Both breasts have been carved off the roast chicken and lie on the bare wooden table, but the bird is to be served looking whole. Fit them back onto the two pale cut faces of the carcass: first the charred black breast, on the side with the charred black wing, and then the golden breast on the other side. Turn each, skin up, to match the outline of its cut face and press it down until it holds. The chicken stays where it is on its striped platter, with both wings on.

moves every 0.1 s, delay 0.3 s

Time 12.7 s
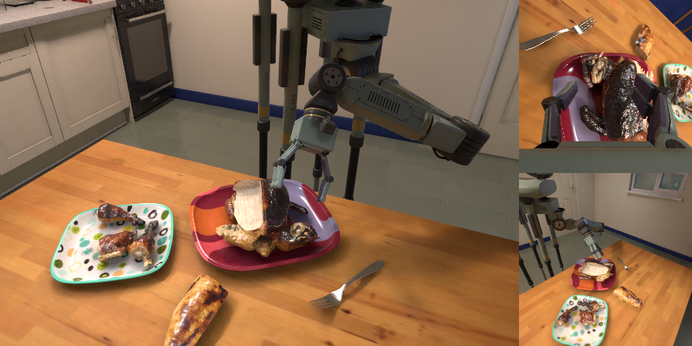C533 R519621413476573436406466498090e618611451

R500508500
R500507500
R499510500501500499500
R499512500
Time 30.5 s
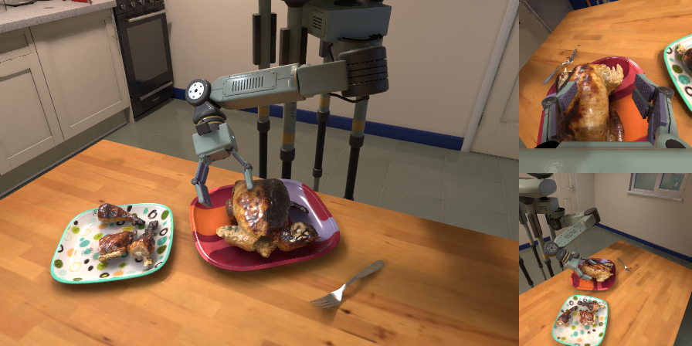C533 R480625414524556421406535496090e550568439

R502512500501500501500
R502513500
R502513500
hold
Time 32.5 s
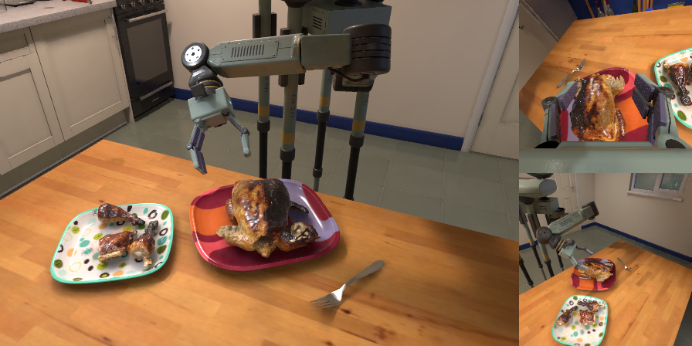C533 R478601419523556421406534496090e551556444

hold
hold
R500500500
hold
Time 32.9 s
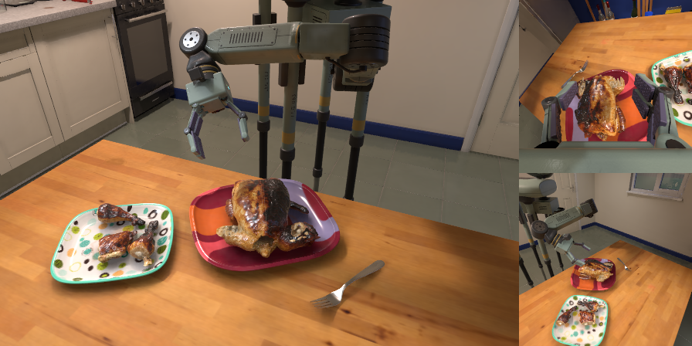C533 R478598421524556421406534496090e550554445

hold
hold
hold
hold
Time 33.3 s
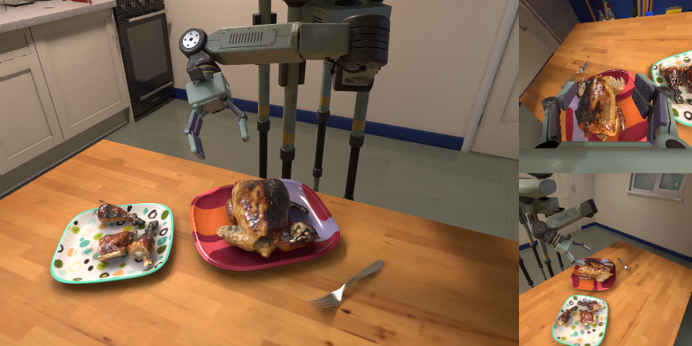C533 R478598421524556421406534496090e550554445

hold
hold
hold
hold
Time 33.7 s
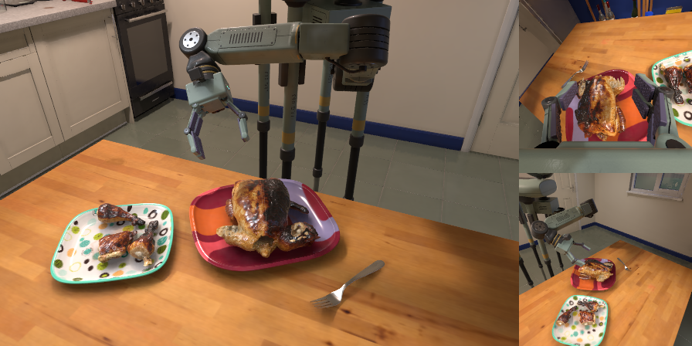C533 R478598421524556421406534496090e550554445

done
